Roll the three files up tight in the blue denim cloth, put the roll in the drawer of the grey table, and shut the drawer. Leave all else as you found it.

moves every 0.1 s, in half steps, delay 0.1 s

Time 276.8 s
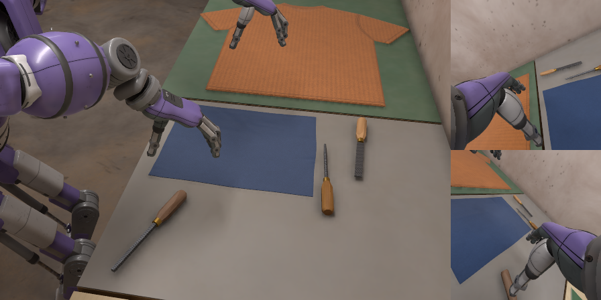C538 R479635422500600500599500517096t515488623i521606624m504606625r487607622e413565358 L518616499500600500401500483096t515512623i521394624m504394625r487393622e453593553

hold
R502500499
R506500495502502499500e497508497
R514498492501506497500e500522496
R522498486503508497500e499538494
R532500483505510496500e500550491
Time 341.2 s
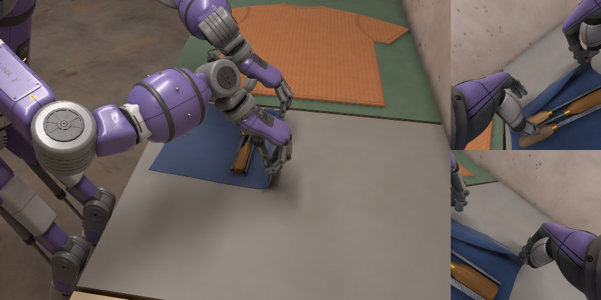C538 R523652433503600499598497482000t514543624i522552626m506553625r488547622e437606391 L523651478501600500402501518071t515496624i521411626m504411625r487411622e467604552

L531520490504500520500i500504500m500505500r500504500
L533522492503500518500t500495500i500504500m500505500r500505500
L531524494503500518500t500496500i500504500m500505500r500505500
L526524495503500516500t500496500i500505500m500505500r500505500
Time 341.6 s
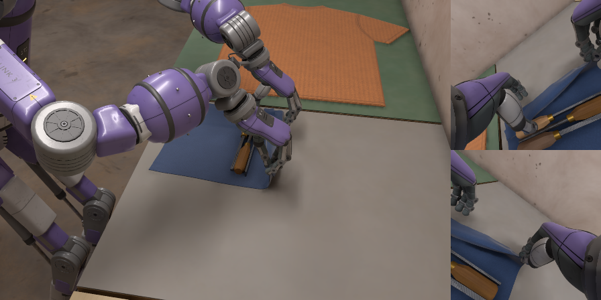C538 R523652433503600499598497482000t514543624i522552626m506553625r488547622e437606391 L529655476487599502402487518058t515490624i521416625m504418625r487417622e470603543

L516526497502500512500t500496500i500505500m500505500r500505500
L506526499501500508500t500496500i500505500m500505500r500505500
L498520500t500496500i500505500m500505500r500505500
L494514501t500496500i500505500m500505500r500505500
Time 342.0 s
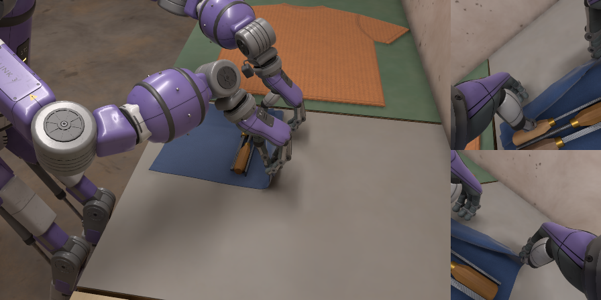C538 R523652433503600499598497482000t514543624i522552626m506553625r488547622e437606392 L531660476481598504404480517047t515485624i521423626m504424625r487423622e470603539

L494506503t500496500i500505500m500505500r500506500
L494502503t500496500i500505500m500505500r500506500
L492502501t500496500i500506500m500505500r500506500
L492500501t500495500i500506500m500505500r500506500
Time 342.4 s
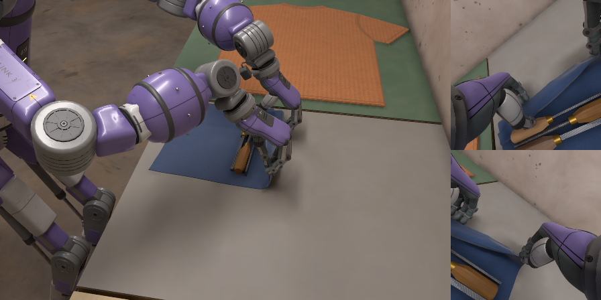C538 R523652433503600499598497482000t514543624i522552626m506553625r488547622e437606391 L529661476481598504403480517036t515481624i521429626m504430625r487430622e470604540

L492500501t500496500i500506500m500505500r500506500
L494502501t500496500i500506500m500505500r500506500
L494502501t500496500i500506500m500505500r500506500
L492502501t500496500i500506500m500505500r500506500
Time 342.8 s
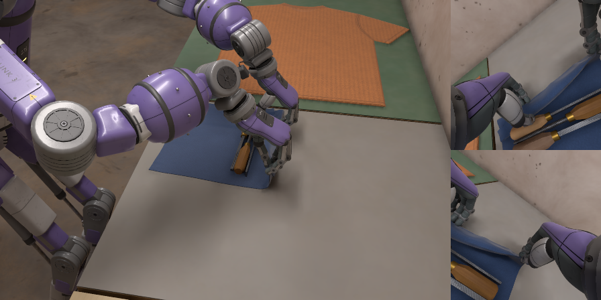C538 R523652433503600499598497482000t514543624i522552626m506553625r488547622e437606391 L528660476481598503403481517024t515476624i521437626m504437625r487438622e470604541

L492500501t500495500i500506500m500505500r500506500
L494502503t500496500i500506500m500505500r500506500
L494502503t500496500i500506500m500506500r500506500
L494502501t500495500i500507499m500506499r500506499
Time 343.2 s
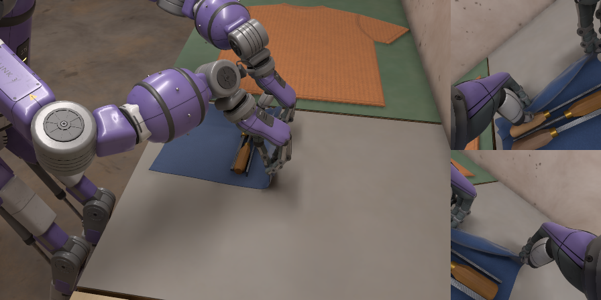C538 R523652433503600499598497482000t514543624i522552626m506553625r488547622e437606391 L527660477481598504403481518012t515470624i521444626m504443626r487446622e469604542

L496500501i500507499m500506499r500506499
L496500501t500495500i500506499m500505500r500506500e503494504
Lt500495500i500505499m500504500
L498502500t500494500m500505500
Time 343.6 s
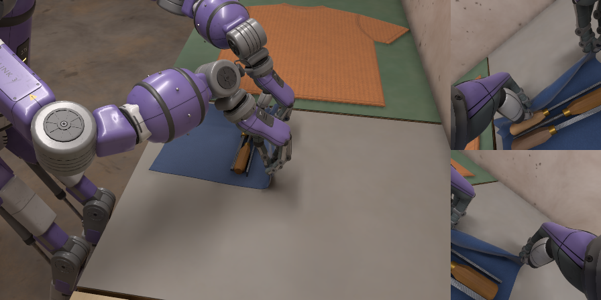C538 R523652433503600499598497482000t514543624i522552626m506553625r488547622e437607391 L526660477481598504403481517002t515466625i521450626m504449626r487452622e469603543

Lt500494500i500504499
L502500502t500493500
L506490501499500496500t500492499
L512476498498500488500t500488496i499507497m500504498
